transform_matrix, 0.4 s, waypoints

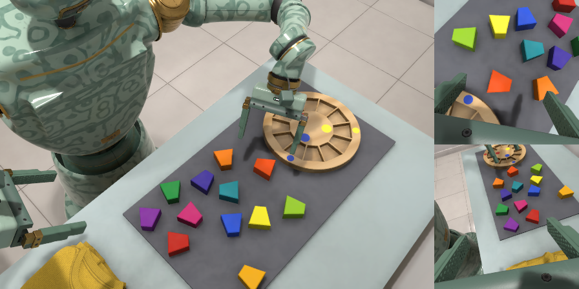R 444 -187 1012, 8 77 -63, 100 -6 5, 110. L 514 235 875, 25 -45 -86, -86 -50 1, 110. Base. Camera 825 -171 1600, -43 36 -83, 64 77 0
right matrix: -0.001 0.997 0.078 0.444 0.634 -0.060 0.771 -0.187 0.774 0.050 -0.632 1.012; gripper: 0.110
left matrix: 0.438 -0.864 0.249 0.514 -0.738 -0.504 -0.449 0.235 0.514 0.013 -0.858 0.875; gripper: 0.110
base: 0.000 0.000 0.000

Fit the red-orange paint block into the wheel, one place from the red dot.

right matrix: -0.001 0.997 0.078 0.444 0.633 -0.060 0.772 -0.187 0.774 0.050 -0.631 1.012
left matrix: 0.431 -0.872 0.230 0.513 -0.766 -0.489 -0.418 0.241 0.477 0.004 -0.879 0.872
base: 0.000 0.000 -0.001
